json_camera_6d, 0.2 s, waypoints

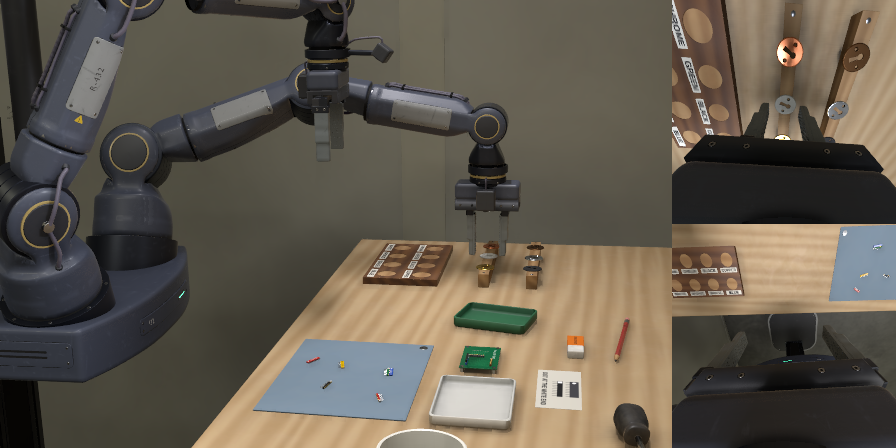R -8 -120 1502, 3 97 23, -17 24 -96, 110. L 271 43 1729, 3 97 23, 97 3 -25, 42. Camera 497, -3 -97 -23
{"right": {"position": [-0.008, -0.120, 1.502], "rotation": [0.985, 0.010, -0.173, -0.171, 0.236, -0.957], "gripper": 0.110}, "left": {"position": [0.271, 0.043, 1.729], "rotation": [0.247, -0.235, 0.940, 0.969, 0.028, -0.247], "gripper": 0.042}}

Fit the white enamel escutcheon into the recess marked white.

{"right": {"position": [-0.008, -0.120, 1.502], "rotation": [0.985, 0.009, -0.173, -0.171, 0.236, -0.957], "gripper": 0.110}, "left": {"position": [0.272, 0.048, 1.729], "rotation": [0.247, -0.236, 0.940, 0.968, 0.027, -0.248], "gripper": 0.042}}
